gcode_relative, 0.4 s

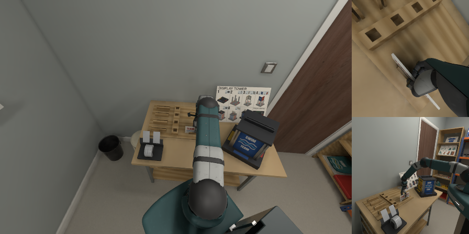R 499 -328 43, -60 33 -73, 65 -33 -69, 0, tips 19 54 114, 23 66 96, 5 68 102. Base. Head -30 48. Camera 9 133 940, 58 -33 -74, -50 -87 0

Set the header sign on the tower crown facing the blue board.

G91 G1 X-0.6 Y0.1 Z5.1 A-0.3 B-0.5 C0.0 S0.0
M100 (thumb) -0.2 2.9 -2.3
